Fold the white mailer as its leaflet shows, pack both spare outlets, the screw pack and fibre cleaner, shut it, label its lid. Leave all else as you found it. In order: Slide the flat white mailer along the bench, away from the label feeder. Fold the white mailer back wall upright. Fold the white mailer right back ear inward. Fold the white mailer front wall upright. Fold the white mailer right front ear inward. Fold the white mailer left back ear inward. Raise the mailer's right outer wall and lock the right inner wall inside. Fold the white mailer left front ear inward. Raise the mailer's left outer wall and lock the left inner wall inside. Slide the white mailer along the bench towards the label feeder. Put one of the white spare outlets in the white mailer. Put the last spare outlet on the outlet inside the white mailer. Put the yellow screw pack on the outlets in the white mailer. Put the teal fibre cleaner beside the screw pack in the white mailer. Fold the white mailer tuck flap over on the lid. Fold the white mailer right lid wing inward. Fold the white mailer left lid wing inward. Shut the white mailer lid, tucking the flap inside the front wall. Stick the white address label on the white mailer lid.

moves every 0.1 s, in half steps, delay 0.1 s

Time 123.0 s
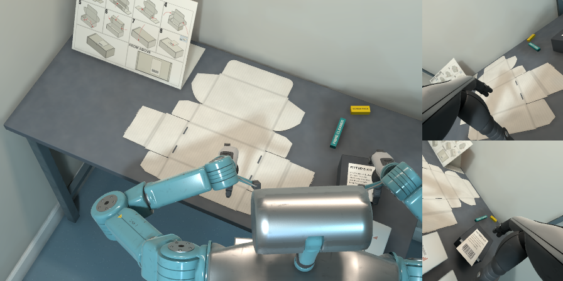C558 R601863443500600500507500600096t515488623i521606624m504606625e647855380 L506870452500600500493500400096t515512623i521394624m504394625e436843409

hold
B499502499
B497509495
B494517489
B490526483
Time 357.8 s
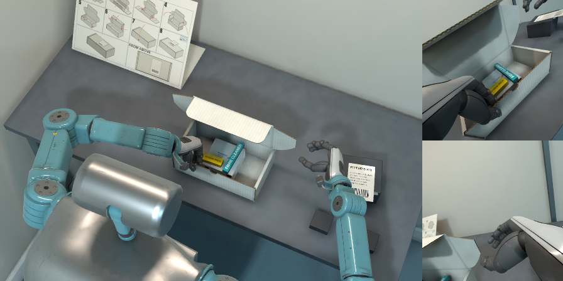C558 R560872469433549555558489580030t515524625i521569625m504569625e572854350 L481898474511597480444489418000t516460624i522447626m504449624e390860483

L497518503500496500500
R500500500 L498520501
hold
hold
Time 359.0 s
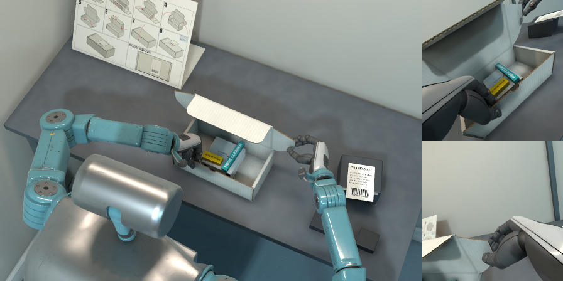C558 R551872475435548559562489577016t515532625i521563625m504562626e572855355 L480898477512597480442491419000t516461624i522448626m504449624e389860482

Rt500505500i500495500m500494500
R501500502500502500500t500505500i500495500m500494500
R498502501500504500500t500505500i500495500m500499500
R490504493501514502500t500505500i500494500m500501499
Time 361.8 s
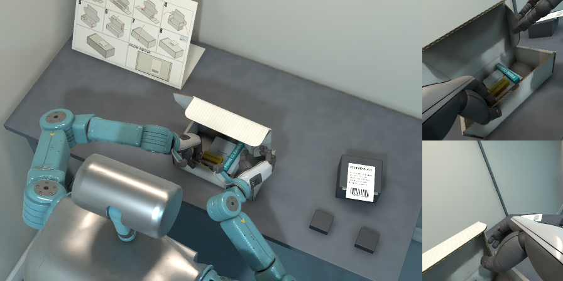C558 R523873471492541591599493512029t515525624i521569625m504569625e539893375 L480898477512597480442491419000t516461624i522448626m505449623e389860482

Ri500495499
hold
R504502498500498500500t500496501i501501500m500504500
R516506482501492497500t500490501i501509500m500510500
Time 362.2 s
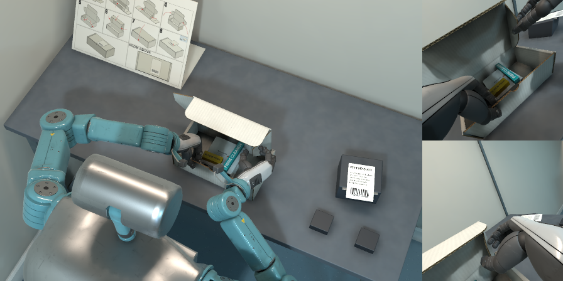C558 R523873471492541591599493512028t515525624i521567625m504569625e539893375 L480898477512597480442491419000t516461624i522448626m505449623e389860482

R531508467503484497500t500490500i501513500m500510500
R542506462503480497500i500512500
R548504464499478498500i500508500e567456414
R549502468498478496500i499501500e568444416
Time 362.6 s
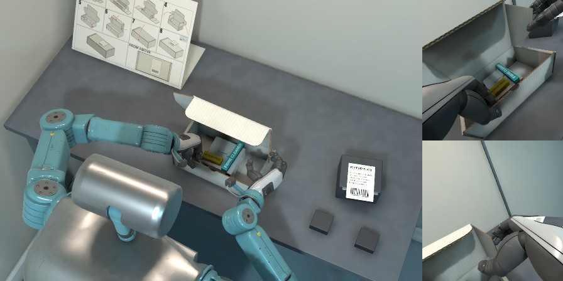C558 R530874464482540590597491523050t515515624i522580625m504579625e547891362 L480898477512597480442491419000t516461624i522448626m505449623e389860482

R552502475498480496500e560438423
R563500499499480498500i500497500
R571496523497482499500
R573492538497484499500i500499500
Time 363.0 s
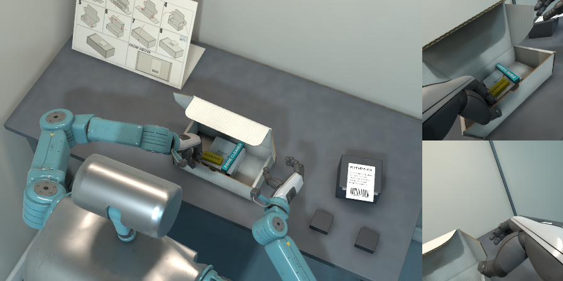C558 R541874461470542586592489538050t515514624i521580625m504579625e559878347 L480898477512597480442491419000t516461624i522448626m505449623e389860482

R568492545499484498500 Lt503474488i497517492m499504498
R549492557499482498500
R527494562498484496500
R510496542
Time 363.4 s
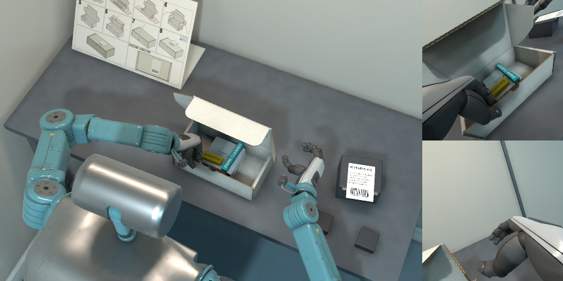C558 R553872471460543581586489549050t515514624i521579625m504579625e565870349 L480898477512597480443491419000t516461624i523448626m504449623e389860482

R500500515500498500500
R501500502
R501500502500500500500
R501502502
R496504500500496500500
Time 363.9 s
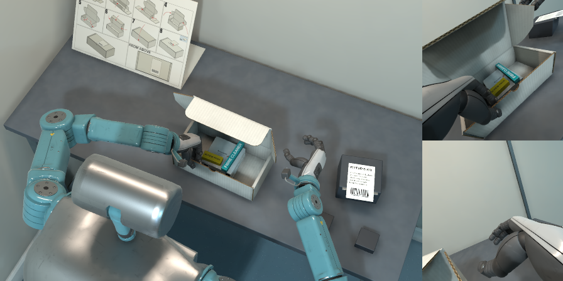C558 R553871474458543580585488551050t515514624i521579625m504579625e566869354 L480898477512597480443491419000t516461624i523448626m504449623e389860482

R478504494499484498500e511480491
R459504492499470494500t500499500i500501500m500501500e517468488
R457506497503466492500e515468495
R465506504505468491500
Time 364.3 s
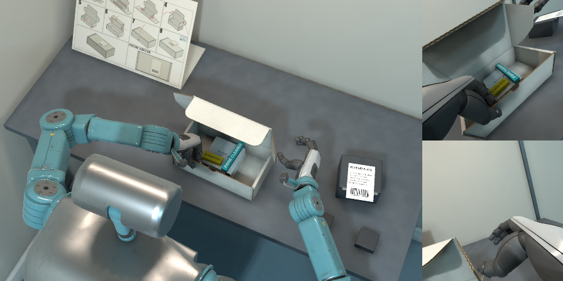C558 R548872473450545574578487561050t515514624i521579625m504580625e568865352 L480898477512597480443491419000t516461624i523448626m504449623e389860482

R468506507505470491500
R465504511503470492500i500499500m500499500
R460500524497470497500
R461496535489472500500t500502500i500498500m500497500
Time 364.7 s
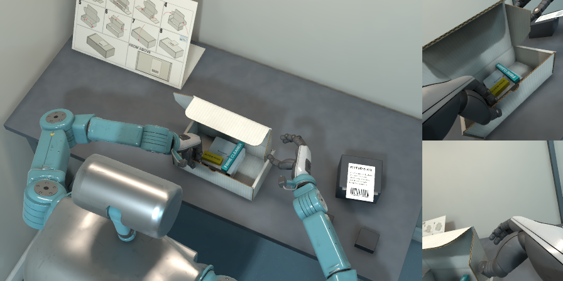C558 R539873474436546561559480578051t515514624i521580625m504580625e571859354 L480898477512597480443491419000t516461624i523448626m504449623e389860482

R461494537489478500500t501504500i500498500m500499500 Lt502475489m501503499
R465494530493484499500t501510499i500494499m500497499
R471496524496490500500t502518498i500489499m500494499
R478496520t503526494i499484497m500491498
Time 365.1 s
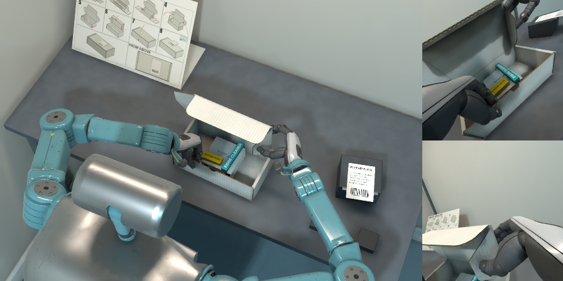C558 R531872480428549548547484587042t514519624i521576625m504577625e573846366 L480898477512597480443491419000t516461624i523448626m504449624e389860482

R484500518 L498518496
R488502516t502518495i500484497m500491499
R492500512t501510497i500487497m500493499
R495500509t500507498i500489497m500494499
